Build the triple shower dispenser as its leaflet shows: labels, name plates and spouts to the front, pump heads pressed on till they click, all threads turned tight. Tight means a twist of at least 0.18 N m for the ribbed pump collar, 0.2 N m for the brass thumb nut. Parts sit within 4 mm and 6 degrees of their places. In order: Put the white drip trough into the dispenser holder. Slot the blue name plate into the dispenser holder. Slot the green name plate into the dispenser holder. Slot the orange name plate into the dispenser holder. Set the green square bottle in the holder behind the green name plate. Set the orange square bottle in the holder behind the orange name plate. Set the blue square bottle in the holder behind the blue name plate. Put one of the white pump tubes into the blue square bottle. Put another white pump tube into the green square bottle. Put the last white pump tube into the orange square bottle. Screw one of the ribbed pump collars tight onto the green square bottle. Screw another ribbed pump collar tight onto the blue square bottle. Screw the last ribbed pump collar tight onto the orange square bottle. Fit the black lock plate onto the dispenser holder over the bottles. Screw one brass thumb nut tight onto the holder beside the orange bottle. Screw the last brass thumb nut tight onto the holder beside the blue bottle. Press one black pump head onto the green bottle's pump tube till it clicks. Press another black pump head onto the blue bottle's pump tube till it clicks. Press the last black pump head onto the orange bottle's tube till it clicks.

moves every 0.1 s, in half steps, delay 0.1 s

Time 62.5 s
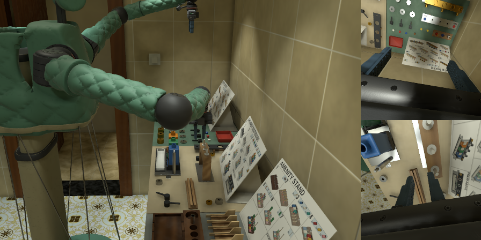C521 R525655598500600500600500504027e489578479 L516544765500600500496500600110e395520793

R533526478
R512516491
hold
hold
hold
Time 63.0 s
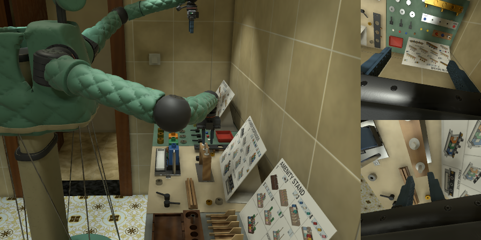C521 R532659594500600500600500504027e488579477 L516545765500600500496500600110e395521793

hold
hold
R498498500
hold
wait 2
R496516498500502500500
